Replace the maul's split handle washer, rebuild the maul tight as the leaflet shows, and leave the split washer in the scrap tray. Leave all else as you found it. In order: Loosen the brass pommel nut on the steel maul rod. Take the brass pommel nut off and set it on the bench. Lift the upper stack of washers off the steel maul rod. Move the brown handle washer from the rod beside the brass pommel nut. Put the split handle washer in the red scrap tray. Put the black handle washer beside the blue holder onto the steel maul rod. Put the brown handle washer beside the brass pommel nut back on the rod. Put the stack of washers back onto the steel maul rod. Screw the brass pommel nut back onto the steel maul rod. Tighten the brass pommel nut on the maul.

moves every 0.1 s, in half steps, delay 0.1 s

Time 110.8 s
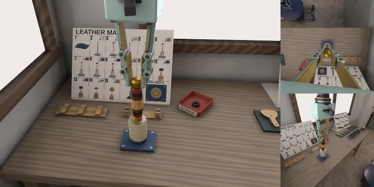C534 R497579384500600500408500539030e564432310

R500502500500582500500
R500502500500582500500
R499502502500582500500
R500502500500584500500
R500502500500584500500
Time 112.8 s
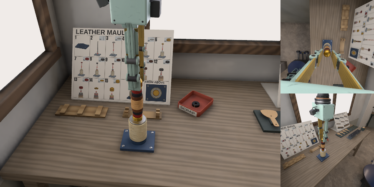C534 R497579384500600500505500600040e564433310

R500500500500416500500
R500500500500416500500
R500500500500416500500
R500500500500416500500
R500500500500418500500
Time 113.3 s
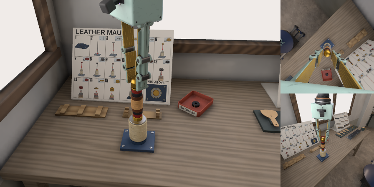C534 R497579384500600500440500580040e564432310

R500500500500418500500
R500500500500416500500
R500500500500416500500
R500500500500416500500
R500500500500418500500
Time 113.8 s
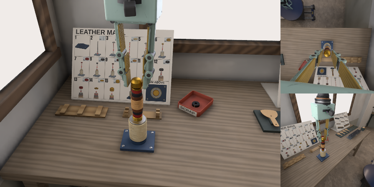C534 R497579384500600500400500509040e564432310

R500500500500418500500
R500500500500416500500
R499500502500416500500
R499500502500416500500
R500500500500416500500
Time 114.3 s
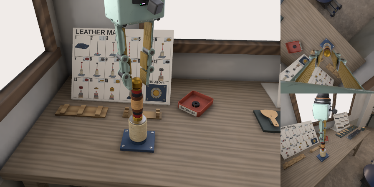C534 R497579384500600500417500444040e564433310

R501500498502416501500
R500500500502416501500
R500498500500418500500
R500498500501418498500
R500500500500416500500
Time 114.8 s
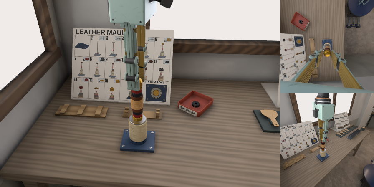C534 R497579384500600500486500401040e564432310

R500500500500416500500
R501500502500416500500
R500500500500418500500
R500500500500418500500
R500500500500416500500
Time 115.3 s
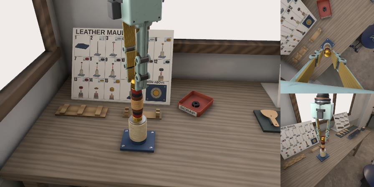C534 R497579384500600500558500419040e564433310

R500500500500416500500
R500500500500416500500
R500500500500418500500
R500500500500416500500
R501498498500420500500
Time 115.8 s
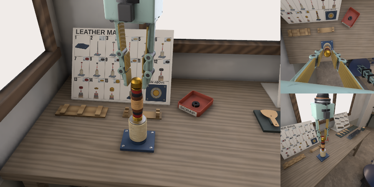C534 R497579384500600500598500482040e564433310

R500500500500448500500
R500500500500480500500
hold
hold
R500500500500500500460
hold
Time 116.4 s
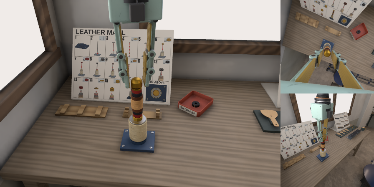C534 R497579384500600500599500514040e564433310

hold
hold
hold
hold
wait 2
R500500500500504500500
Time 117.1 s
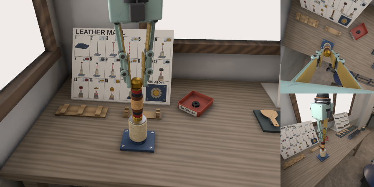C534 R497579384500600500599500514031e564433310

R500500500500532500500
R500500500500564500500
R500500500500580500500
R500500500500582500500
R500500500500584500500
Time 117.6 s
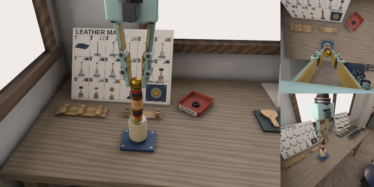C534 R497579384500600500597500476031e564433310

R500500500500584500500
R500500500500584500500
R500500500500584500500
R500500500500584500500
R500500500500584500500
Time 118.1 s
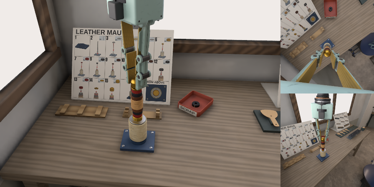C534 R497579384500600500547500412031e564433310

R500500500500584500500
R500500500500582500500
R500500500500582500500
R500500500500584500500
R500500500500584500500
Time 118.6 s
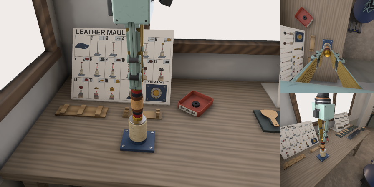C534 R497579384500600500473500404031e564432310

R500500500500584500500
R500500500500584500500
R500500500500584500500
R499500502500582500500
R499500502500582500500
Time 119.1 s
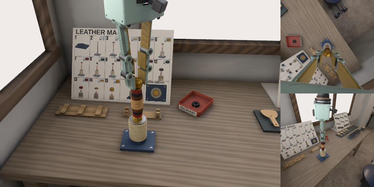C534 R497579384500600500414500449031e564432310

R500500500500584500500
R500500500500584500500
R500500500500584500500
R500500500500584500500
R500500500500584500500
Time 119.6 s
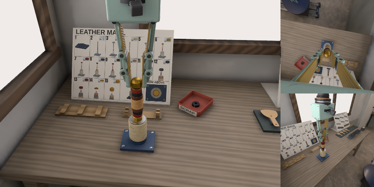C534 R497579384500600500403500522031e564432310

R500500500500584500500
R500500500500584500500
R500500500500584500500
R500500500500582500500
R500500500500582500500
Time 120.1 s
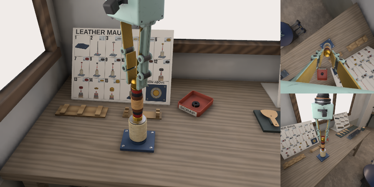C534 R497579384500600500445500584031e564433310

R500500500500584500500
R500500500500584500500
R500500500500584500500
R500500500500584500500
R500500500500584500500
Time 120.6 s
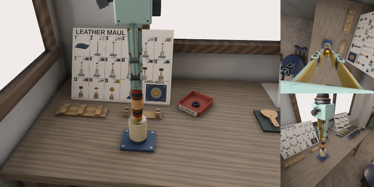C534 R497579384500600500519500598031e564433310

R500500500500580500510
R500500500500554500509
hold
hold
R500500500500496500500
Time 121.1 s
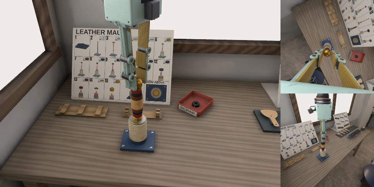C534 R497579384500600500561500579040e564433310

R500500500500468500500
R500500500500436500500
R500500500500420500500
R500500500500416500500
R500500500500416500500
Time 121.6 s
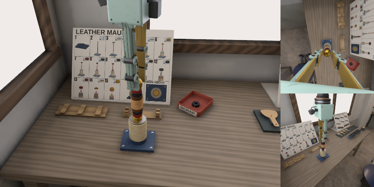C534 R497579384500600500520500598040e564433310

R500500500500416500500
R500500500500416500500
R500500500500416500500
R500500500500416500500
R500500500500418500500
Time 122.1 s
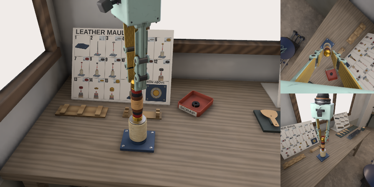C534 R497579384500600500446500584040e564433310

R500500500500418500500
R500500500500416500500
R500500500500416500500
R500500500500416500500
R500500500500418500500
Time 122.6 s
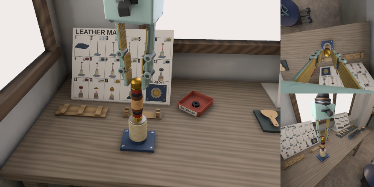C534 R497579384500600500403500524040e564433310

R500500500500418500500
R500500500500416500500
R500500500500416500500
R500500500500416500500
R500500500500416500500
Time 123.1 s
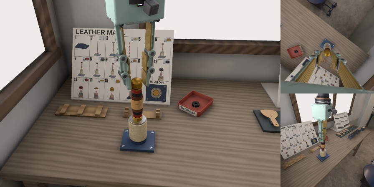C534 R497579384500600500413500451040e564432310

R500500500500416500500
R500500500500418500500
R500500500500418500500
R500500500500418500500
R500500500500416500500
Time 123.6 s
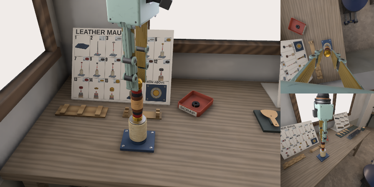C534 R497579384500600500471500404040e564433310

R500500500500416500500
R500500500502416501500
R500500500502418501500
R500500500500418500500
R500500500500416500500
